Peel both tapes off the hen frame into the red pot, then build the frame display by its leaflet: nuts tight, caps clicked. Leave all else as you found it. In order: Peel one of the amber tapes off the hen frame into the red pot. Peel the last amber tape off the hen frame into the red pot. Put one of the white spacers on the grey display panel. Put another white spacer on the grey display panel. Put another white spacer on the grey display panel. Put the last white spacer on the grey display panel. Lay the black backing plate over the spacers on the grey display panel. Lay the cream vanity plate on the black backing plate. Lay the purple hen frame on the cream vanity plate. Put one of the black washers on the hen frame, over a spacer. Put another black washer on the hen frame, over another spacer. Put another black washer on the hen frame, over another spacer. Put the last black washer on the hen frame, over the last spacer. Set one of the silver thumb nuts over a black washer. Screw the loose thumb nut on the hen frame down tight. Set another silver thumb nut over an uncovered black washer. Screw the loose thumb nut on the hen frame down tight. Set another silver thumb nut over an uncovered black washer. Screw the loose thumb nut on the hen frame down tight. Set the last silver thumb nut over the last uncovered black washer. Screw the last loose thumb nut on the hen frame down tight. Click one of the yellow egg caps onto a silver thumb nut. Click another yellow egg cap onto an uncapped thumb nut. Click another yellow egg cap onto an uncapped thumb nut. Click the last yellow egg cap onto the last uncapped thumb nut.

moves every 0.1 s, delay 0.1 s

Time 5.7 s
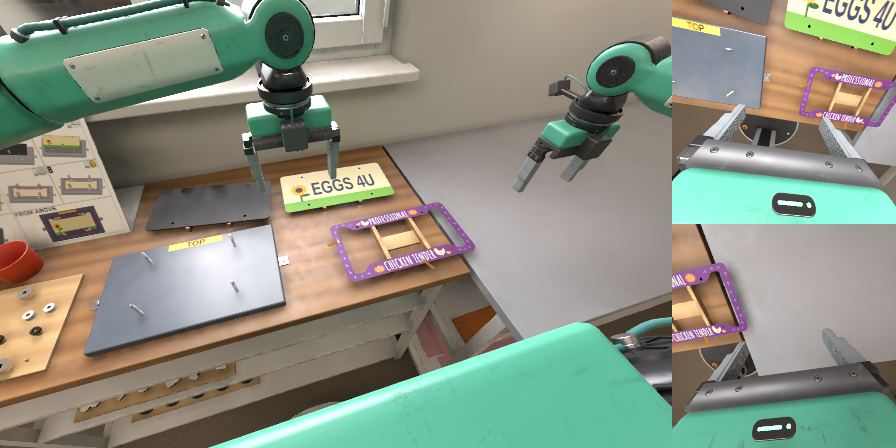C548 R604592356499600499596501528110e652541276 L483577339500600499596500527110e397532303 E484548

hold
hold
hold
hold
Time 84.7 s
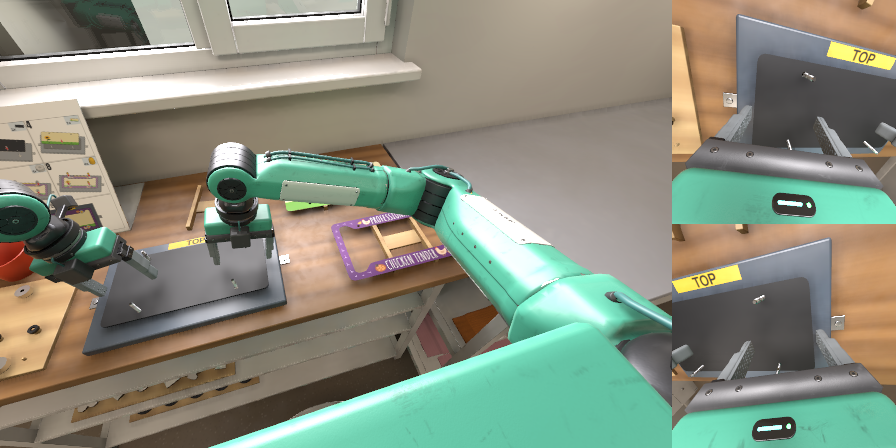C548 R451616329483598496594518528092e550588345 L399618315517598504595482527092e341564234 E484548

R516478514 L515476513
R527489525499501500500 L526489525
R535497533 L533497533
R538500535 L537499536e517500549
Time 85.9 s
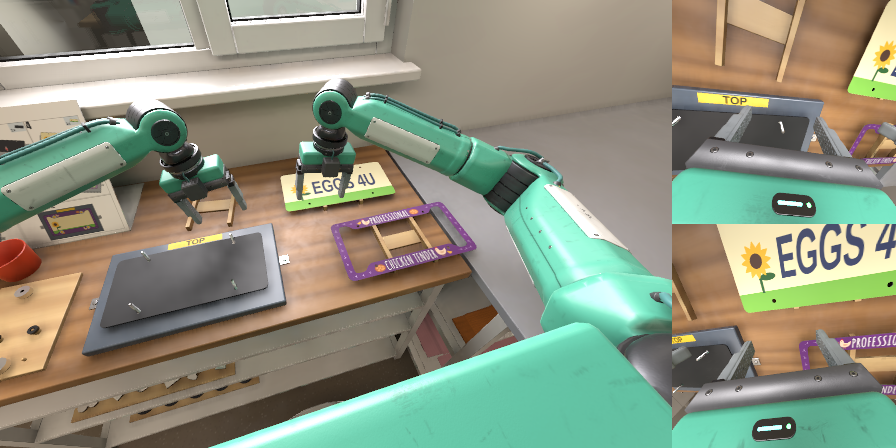C548 R494610371483598495595517526092e588582342 L440612357516599503595483525092e369564287 E484548

R537499535 L536498536e539497533
R537499534 L536498535501501500500e541497531
R537499534501501500500 L535499535e543500528
R536498534 L535498536e546500526
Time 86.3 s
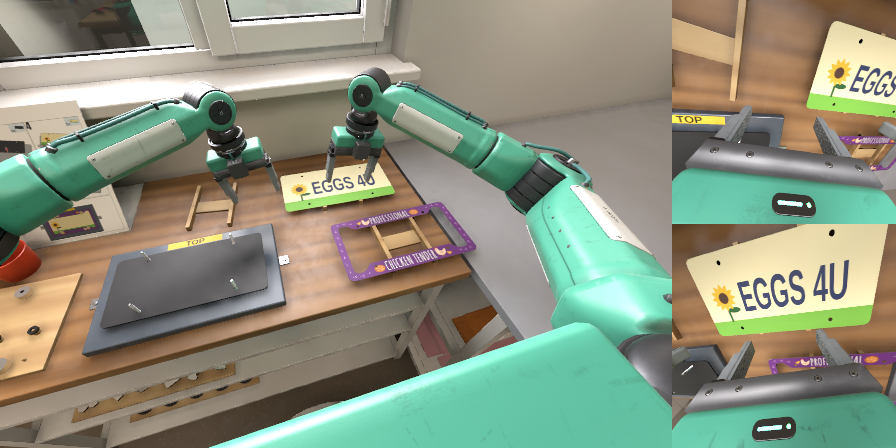C549 R510611387483598495595518525092e596580339 L456613374516599503596483524092e387564301 E484548

R536499534 L535500535e549499524
R536501534 L535501535501501500500e552498523
R530503528e502497500 L528504529e545499518
R520509518500501499500 L518509519
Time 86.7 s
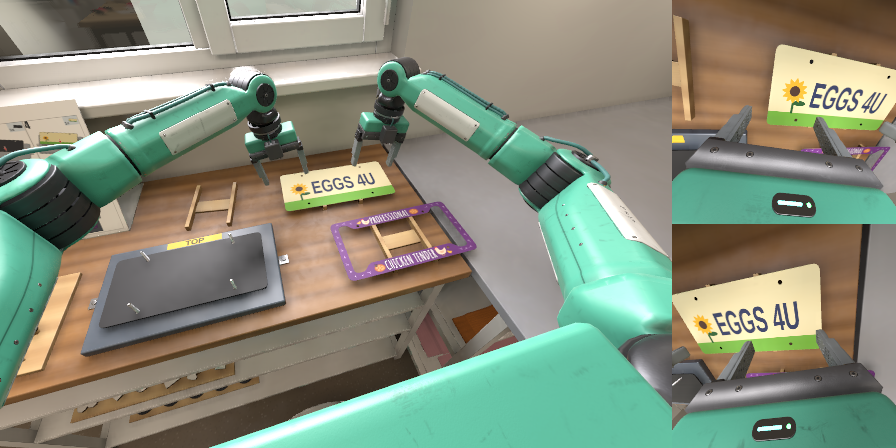C549 R525611402482598495595518525092e599577338 L471613388516599502596483523092e409561310 E484548

R509509509501501499500 L508509509
R502509502 L501509503
R500504500 L499504500
L500501499
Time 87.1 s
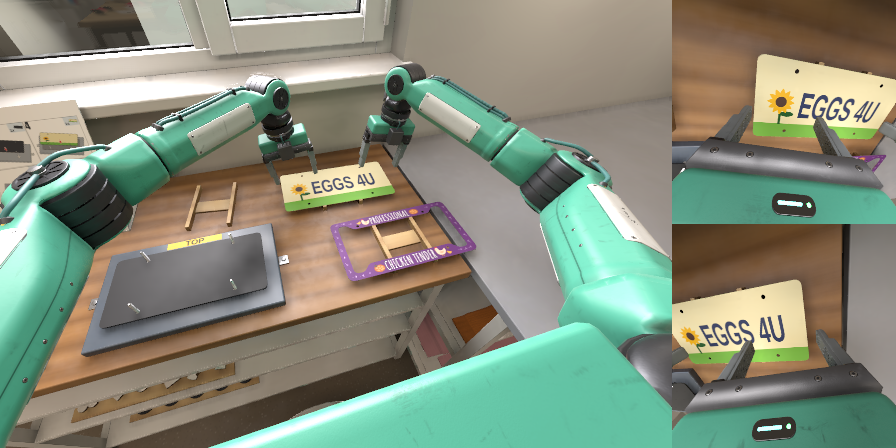C549 R528616405483598496596518524092e599578338 L474617391517599503596483523092e413564312 E484548

hold
hold
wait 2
L498499498
R498498498 L497499498
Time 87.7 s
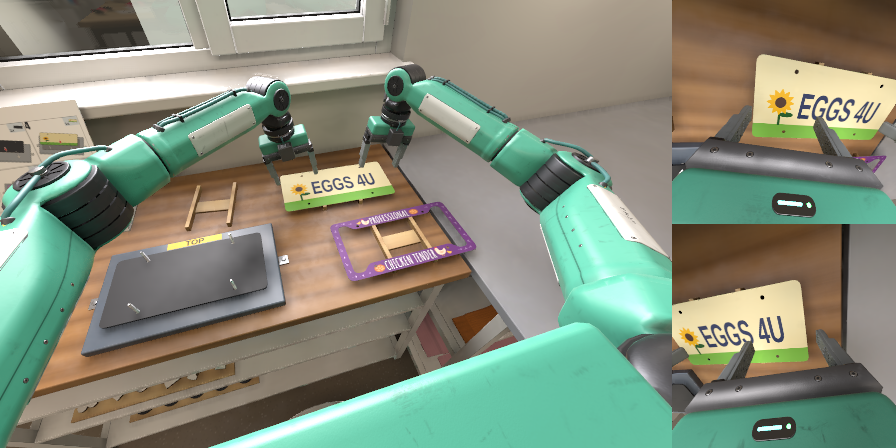C549 R528616405483598496596517524092e599578338 L474618391517599503596483523092e413564312 E484548

L497499498
hold
R499499499
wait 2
R497506498 L499506498501500499500
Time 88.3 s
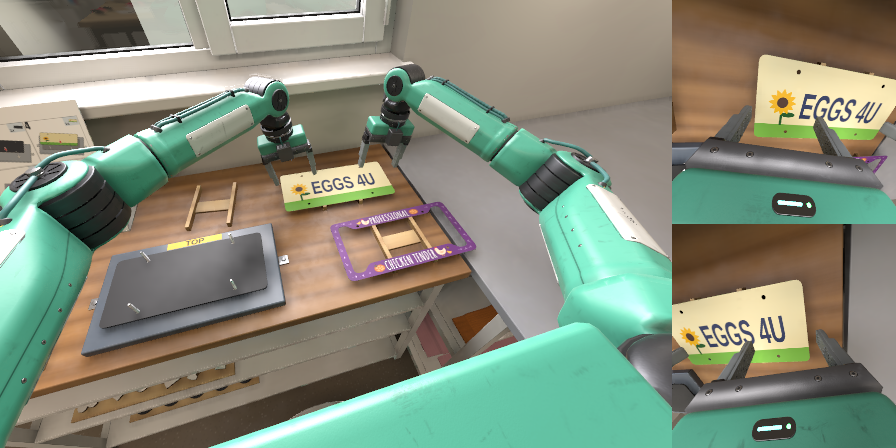C549 R527616405483598496596517524092e599578338 L473618391517599503596483523092e413564311 E484548

R494516497 L499516497501499499500
R494520497 L499521498
R496518497 L499518499
R498512498 L500513498
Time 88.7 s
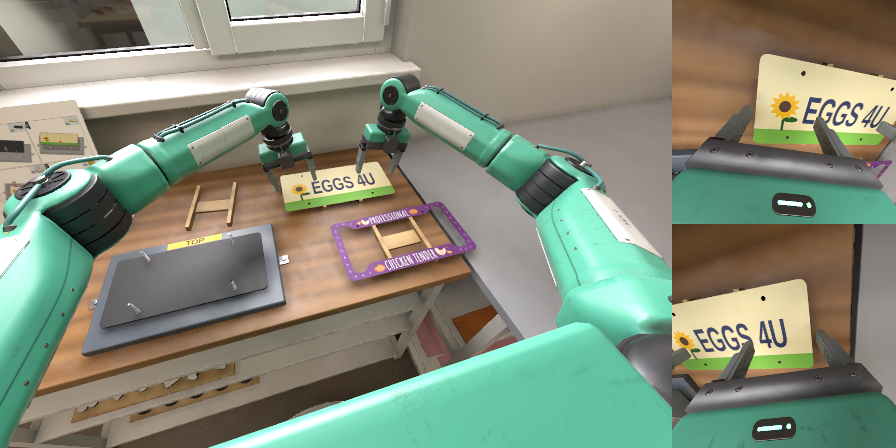C549 R526623404483598496596517524092e598582338 L473625391517598504595482524092e412569311 E484548

R499506498 L500507498
R500503498 L499503498
hold
hold
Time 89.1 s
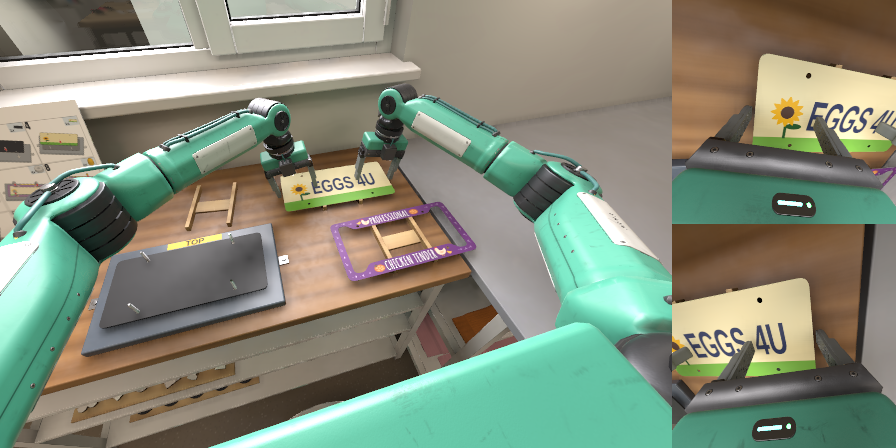C549 R525626404483598496596518524092e598583337 L473628391517598504595482524092e412570311 E484548

R499498499500500500480 L500499499500500500480
hold
hold
R496498498
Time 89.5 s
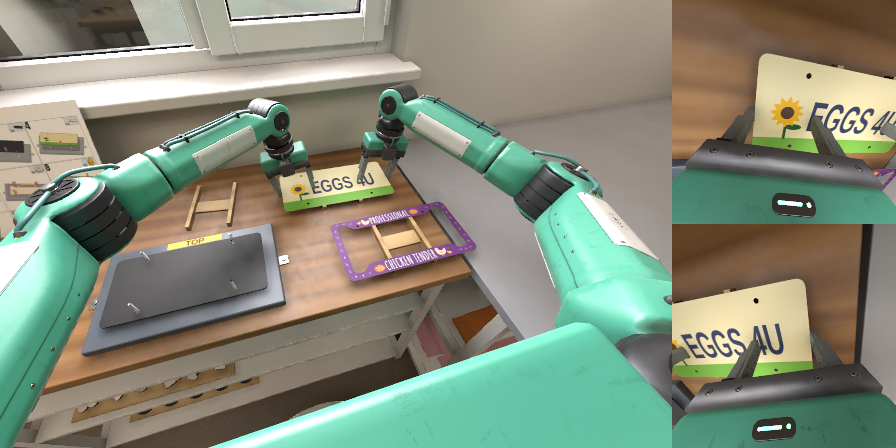C549 R526626404483599496596517523073e598583337 L472628391517599504596483524073e412570311 E484548

L503497499501500499500
R496489498 L503488499
R495476497 L503476498
R491467493 L499467494e495484500
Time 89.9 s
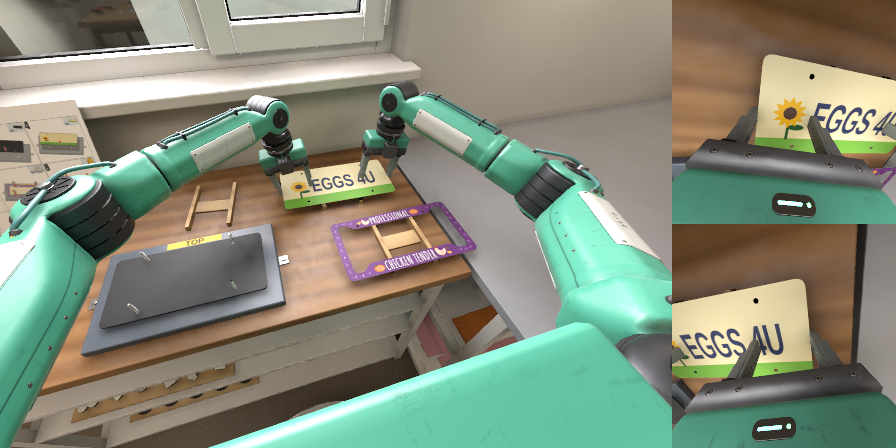C549 R526621404484599496596517524073e598581338 L472624391516599504596483524073e411568310 E484548

R485464488500499501500 L493464489e486481497
R474472481 L483472480
R465486473 L473486472
R460495468e488503504 L468495468
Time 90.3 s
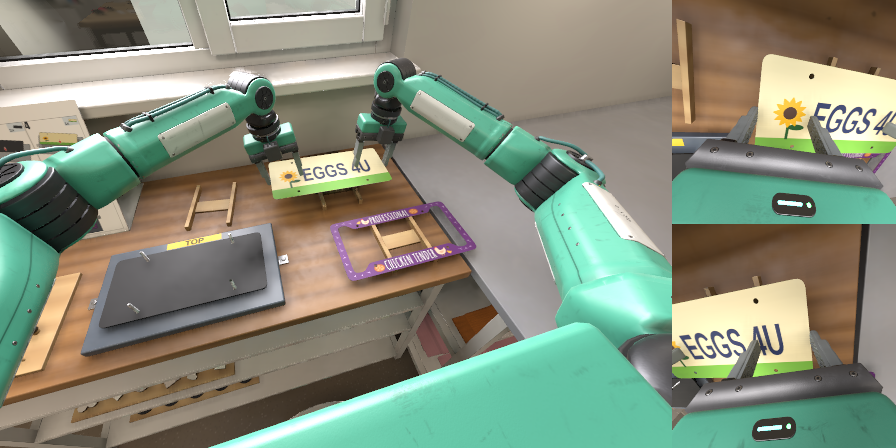C549 R518611397484599496596516524073e596578340 L464613383516599505596483524073e398562306 E484548

R459497467e485503505 L468498467500499499500
R459497466500499502500e483505505 L468498466
R460499466 L468499467
R459499466499499501500 L468499467
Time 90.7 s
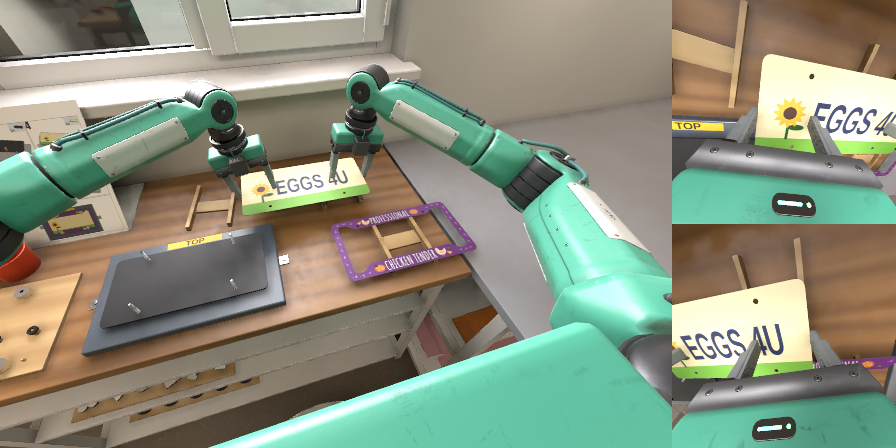C549 R502611384484599497596516525073e591580341 L448613369516599505595484525074e379563296 E484548

R459499467499499501500 L468499467499500498500
R459498467 L468498467e468501471
R459498466499499502500e474504506 L468498466500499498500e468500467
R459498466 L468498467e471501467
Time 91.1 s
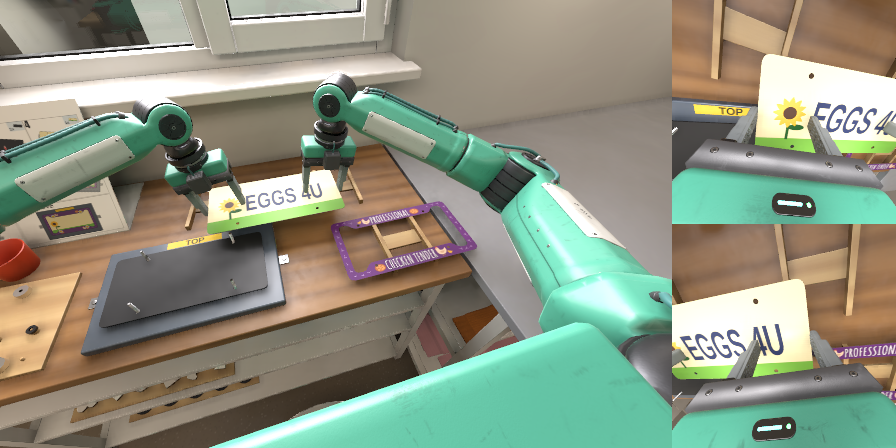C549 R489610372485599496595516526073e583581343 L435612357516599505595483526074e368563285 E484548

R459498466500499502500 L468498467
R460499466 L469499467500500499500
R459499466 L469499467
R460499466499499502500 L469499468
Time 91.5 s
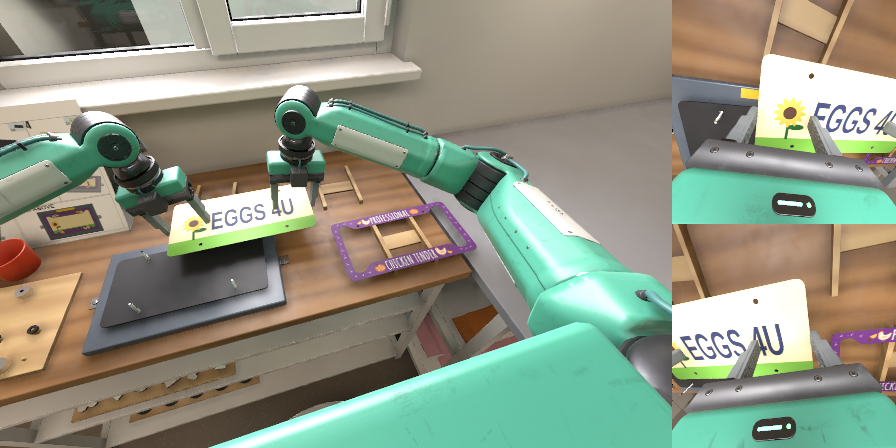C548 R471611357485599496595515527074e568583346 L417613341516599505595483527074e352564265 E484548

R460498465 L469499467
R460498466 L470498468500499498500
R461498467500499502500 L470498469e485497460
R466499472 L476500473e488497464
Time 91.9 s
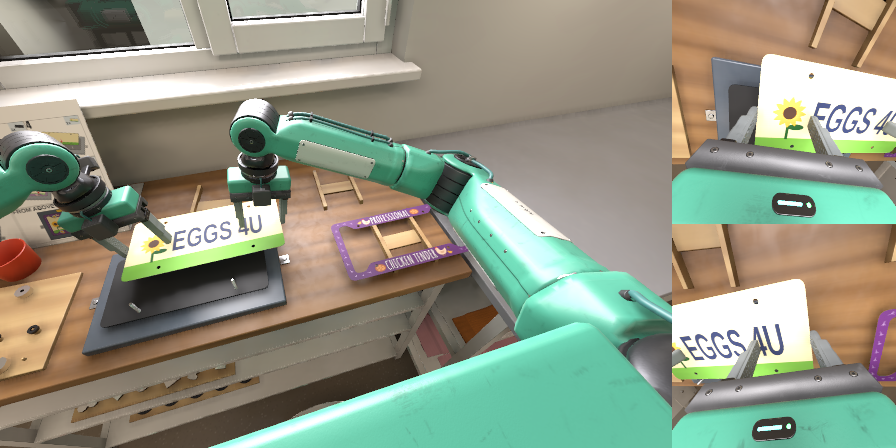C548 R455611343486599496595515528074e553584346 L401613327516599505594483528074e344563246 E484548

R475501479 L484501480e493500475
R484502486 L493502488e496501485
R491503492 L500503495
R495502496 L504502498
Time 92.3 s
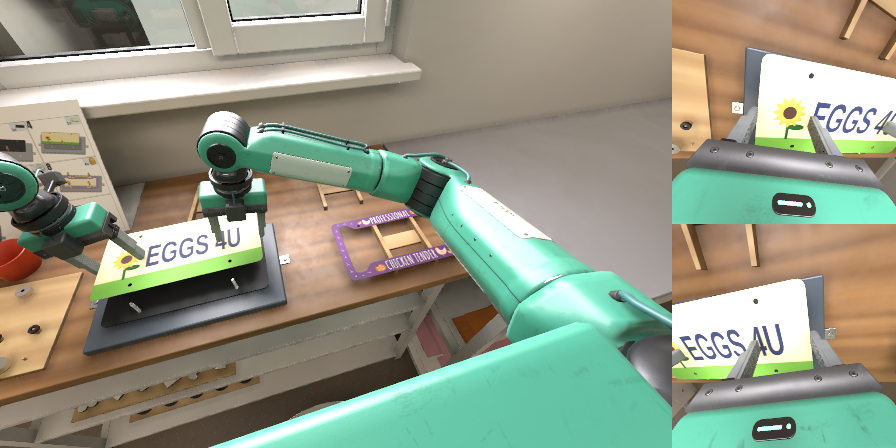C548 R449612338486599496595515528074e547585345 L395614322516599505594483528074e342563238 E484548

R496500496 L505500499
hold
hold
R501498488 L510499491
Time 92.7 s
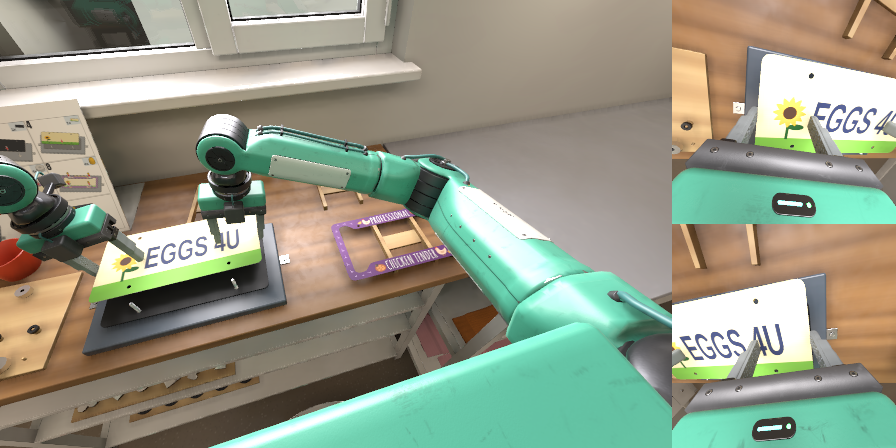C548 R449612337486599496595515528074e546585345 L395615321516599505594483528074e341563237 E484548

R504498478 L513499483501501499500
R504500478500501503500 L513500483
R503503483 L511503488500501498500
R500505490 L509505494500501498500
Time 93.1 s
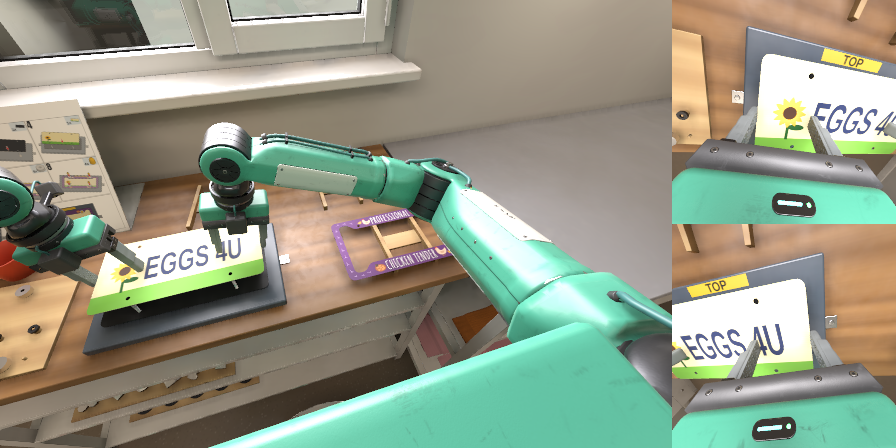C548 R451613331485599496595516527074e548587345 L397615316515599505595484528074e341563234 E484548

R498506496e500502499 L507505498
R497505497499500502500 L506504500
R497503497 L506503500
L506502500
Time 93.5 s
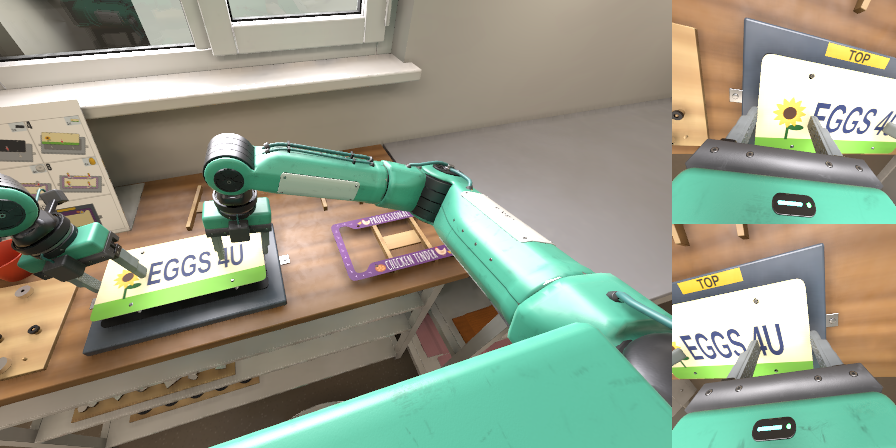C548 R452616330485599496595516527074e549588345 L398618314516599505595484527074e341564233 E484548

hold
hold
hold
R497506498 L506505501
R497512498 L506511501
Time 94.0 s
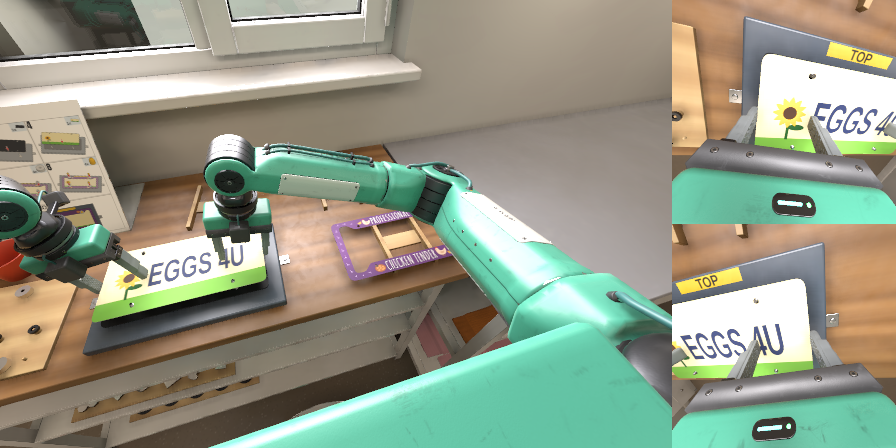C548 R452617330485599496595516527074e549589344 L397619314516599505595484527074e341565233 E484548

R497511497 L506511501
R497507497 L506507500
hold
hold
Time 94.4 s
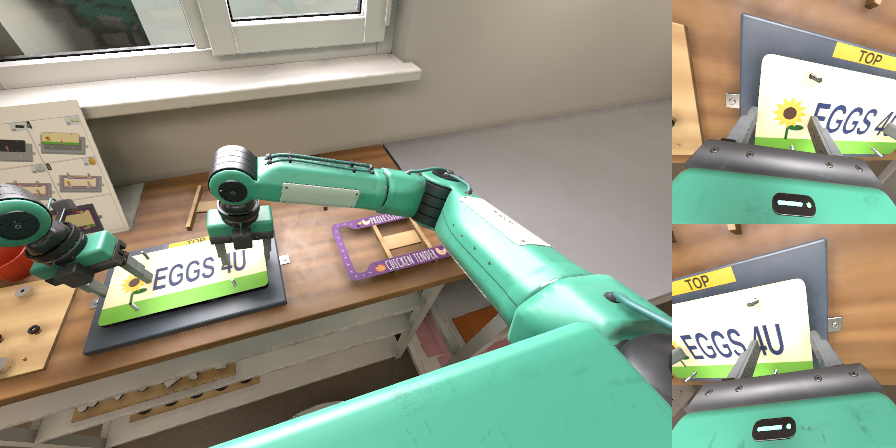C548 R452621330485599496595516527074e550591344 L398624314516599505595484527074e341566233 E484548

L506499500
hold
R497499497500500502518 L506499500501501498518
hold
hold
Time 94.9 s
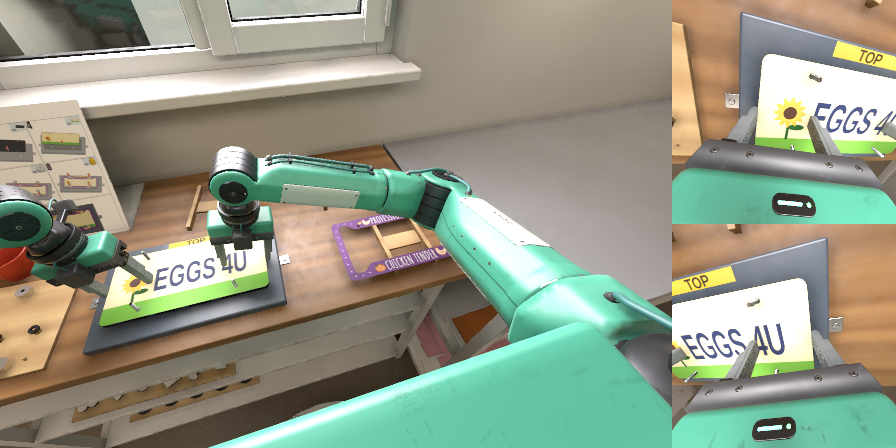C548 R451621329484599496595517527092e550591344 L398624315516599505595483527088e341566233 E484548

R501498500
R501496500 L501496499
R501485500 L501485499
R503474500 L503474500
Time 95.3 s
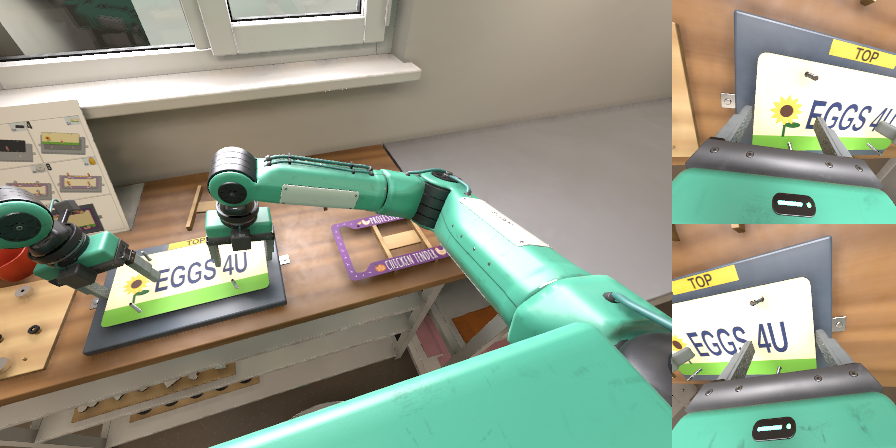C548 R451620329483599496595517527092e549590344 L399623314517598505595482526092e341566233 E484548

R512474501 L511473502
R524481505 L522480504e504494520
R539490509499500500500 L536489508e508496532
R550496512 L548496511
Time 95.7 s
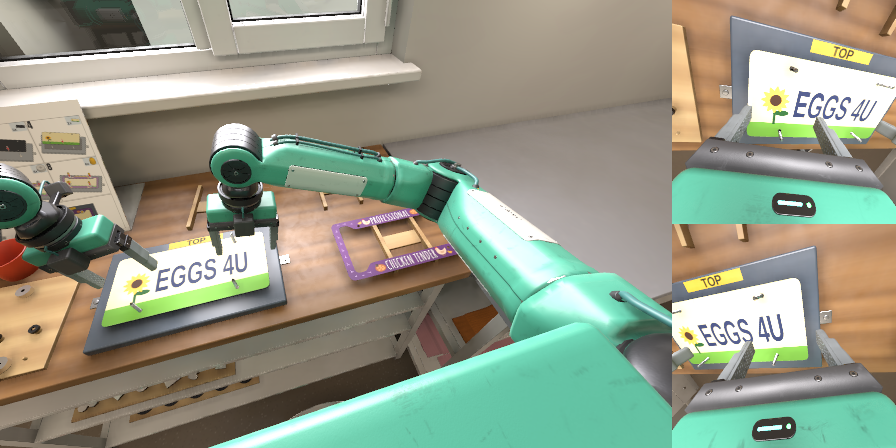C548 R458611331483598496595517527092e558587346 L405613316517598506595482527092e342563241 E484548

R554499512 L553499512
R554499513 L553499512
R553499512 L552499512e521501547
R553499512e553495489 L552499512
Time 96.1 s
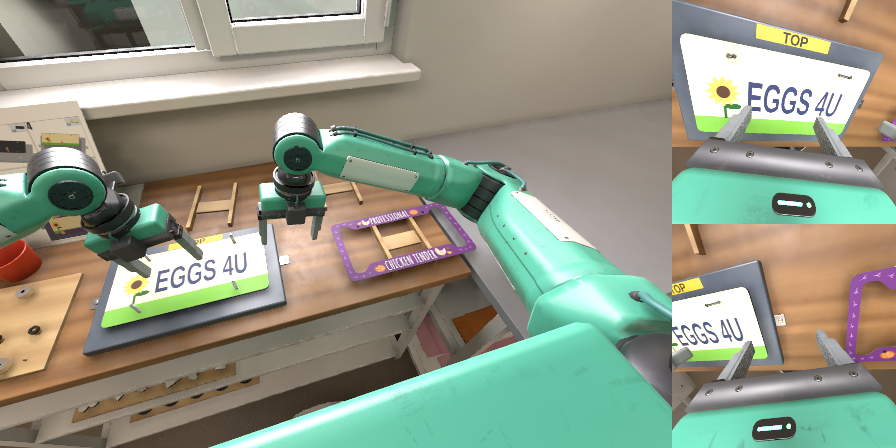C548 R481611337483598495595518527092e582588342 L428613322517598505595482527092e350565261 E484548

R554499512e553494485 L553499512500499500500
R554499513e551495481 L552499512
R553500512 L552499512
R553499512 L552499512
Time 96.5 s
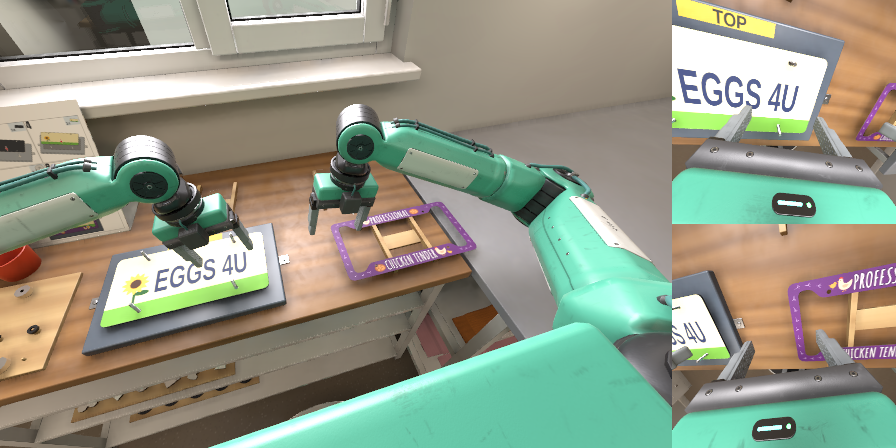C548 R505610343483598495595518527092e605584334 L451612328517598505595483528092e363564281 E484548

R554499513 L552499512
R553499513 L551499511
R552499512 L551499511
R553499512 L552499512e546499531
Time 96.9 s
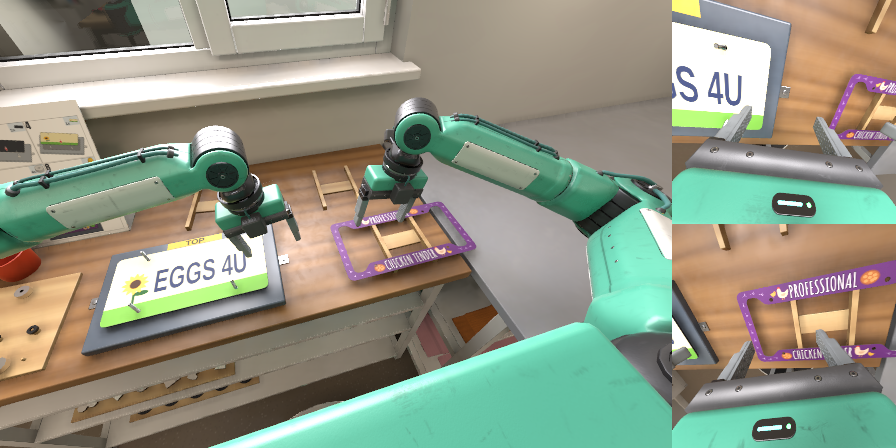C548 R528610349483598495595518527092e625580321 L474612333517598505595483527092e382565297 E484548

R553499512 L551499512e547496528
R552499512 L550499511
R552499512 L550500511
R550500511 L548501511
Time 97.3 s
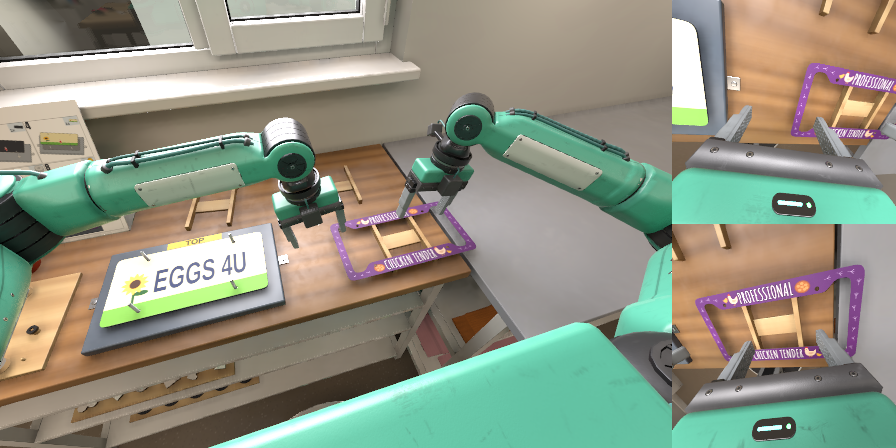C548 R552610355483598495595518527092e639573306 L497612339517598505595483527092e402564309 E484548

R539506509 L536507508
R525511505 L523511505
R511510502 L509510503
R504506500 L502507500
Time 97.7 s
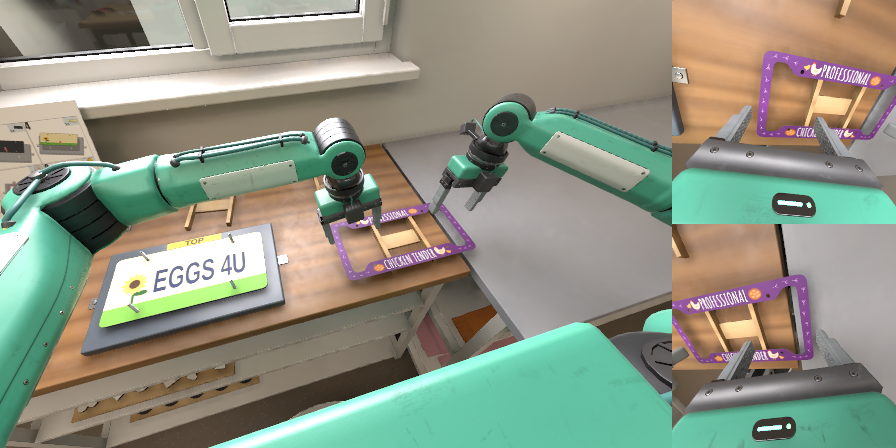C548 R566614359483598495595518527092e644570298 L511616342517598505595482527092e413566312 E484548

R500503499
hold
R499499499
hold
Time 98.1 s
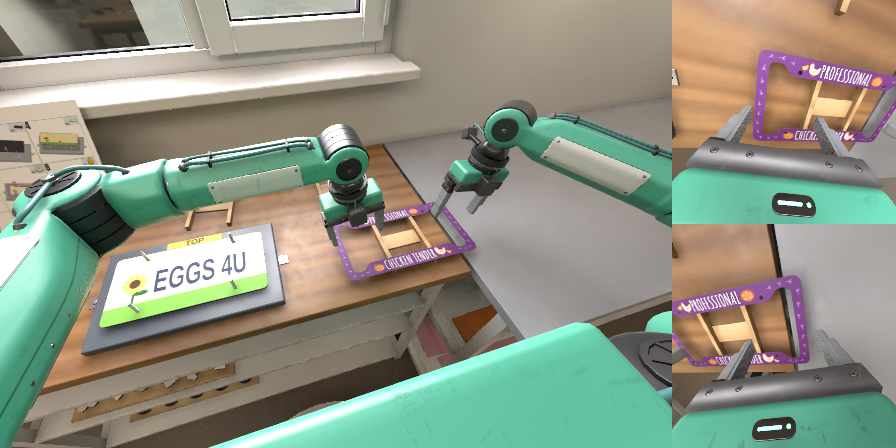C548 R567616359483598495595518527092e645570298 L511617342517598505594482527092e413567312 E484548

R499500499 L499501499
R496509497501499500500 L498509498
R494518496 L497518497e499507499
R495519497 L498519498
R497516498 L499515499
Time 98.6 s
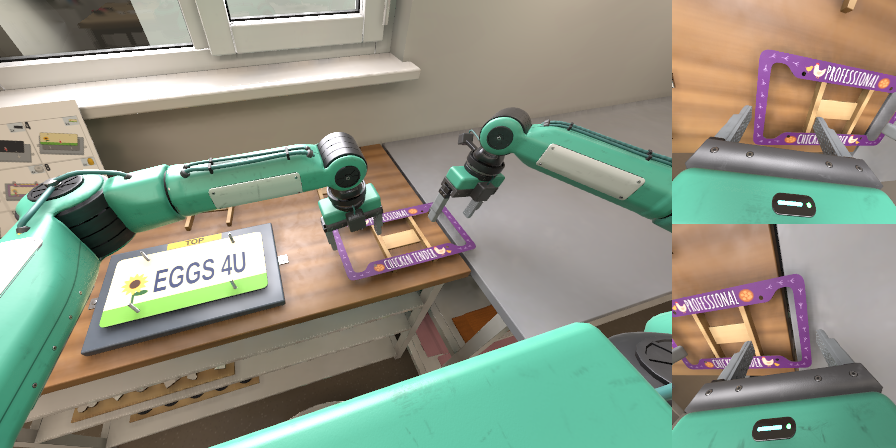C548 R565621358483598495594518528092e644572298 L511623342517598505595482527092e413570311 E484548

R499511498501500499500 L499510499500499500500
R500505499 L499505498
R500501499 L499501498
hold
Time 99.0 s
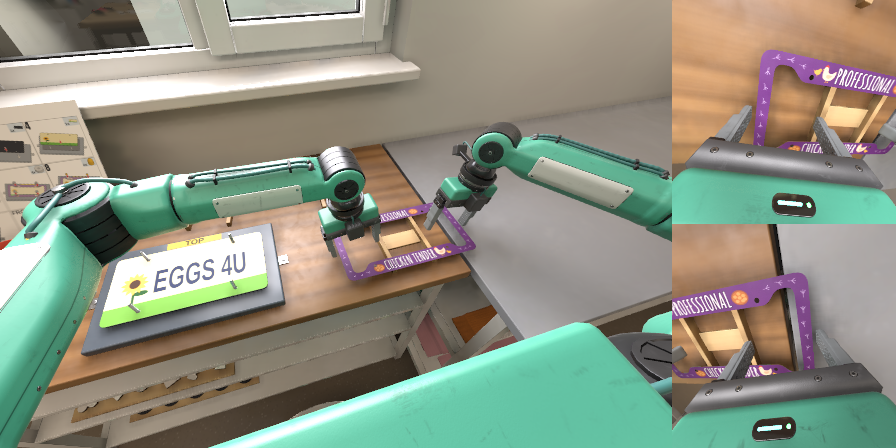C548 R565626358484599496594517528092e644572298 L511627342517598505594482528092e413571311 E484548

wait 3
L500499500
hold
L500499499
hold
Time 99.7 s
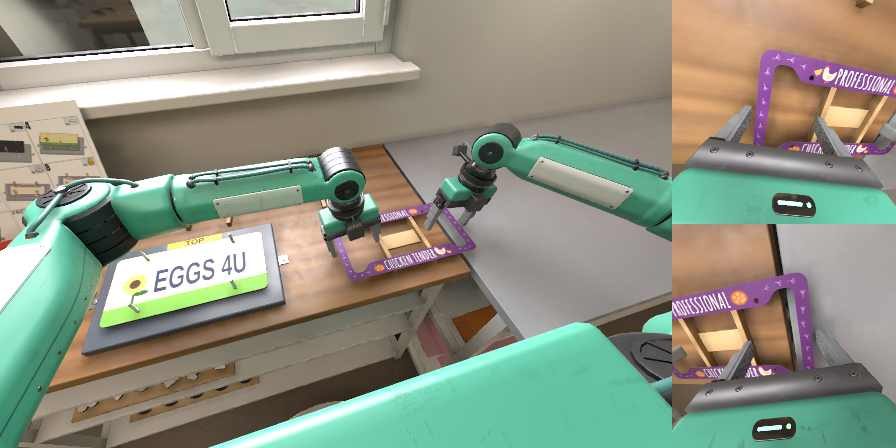C548 R565626358484599496594517528092e644572298 L511627342517598505594482528092e413571311 E484548

hold
R499499499500500500481 L499499499500500500480
hold
hold
hold
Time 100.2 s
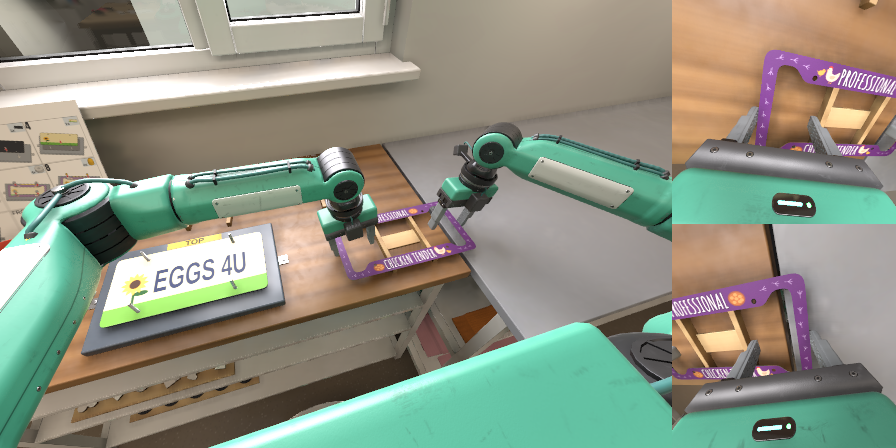C548 R566626358485599496595516528074e644572298 L510627342516599505594483528073e413571311 E484548

R496492498 L503491499
R496479498 L503479499
R491468496 L498468498
R482464494e493498512 L490464495
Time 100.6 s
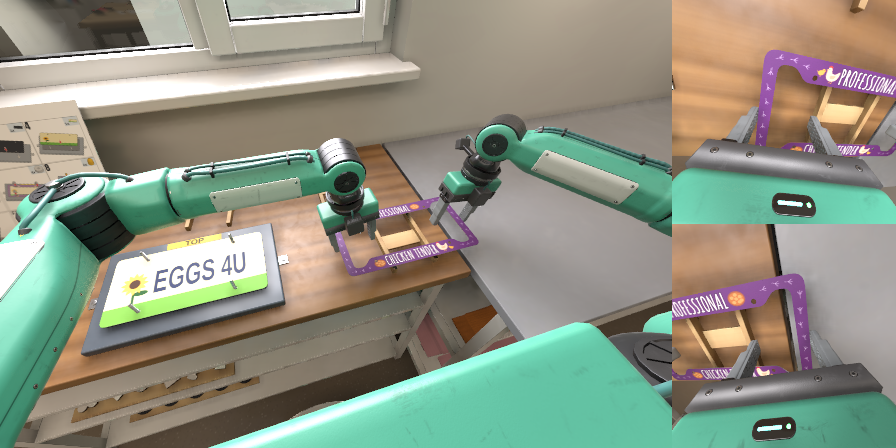C548 R565618358485599496595516528074e644571299 L509620342516599505595484528073e412568311 E484548

R470471492e487502520 L477471493
R457485489499499502500 L464485491
R449495488 L457495489
R447498487 L455497488e458500481
